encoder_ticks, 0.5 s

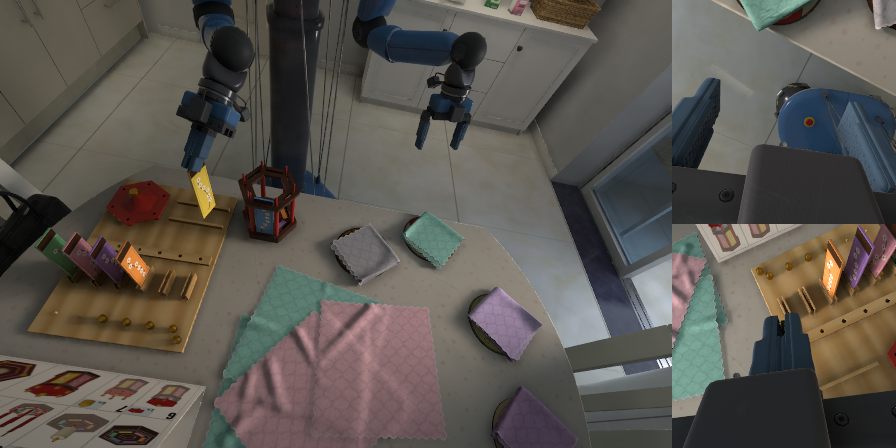R joints -11 -11 122 -32 -74 41, 496 -250 302, 65 -39 -66, -52 -86 0, 4. L joints 29 -14 126 7 -99 -27, 365 340 243, 26 0 -97, 0 -100 0, 94. Torso joints 816. Base. Camera 965 -120 768, -55 22 -81, 16 98 15
1924,1923,3441,1689,1209,2511,4,2374,1894,3486,2129,916,1743,94,816,0,0,2048

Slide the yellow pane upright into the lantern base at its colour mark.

1643,1945,3549,1490,871,2705,0,2374,1894,3486,2130,916,1743,94,816,0,0,2048
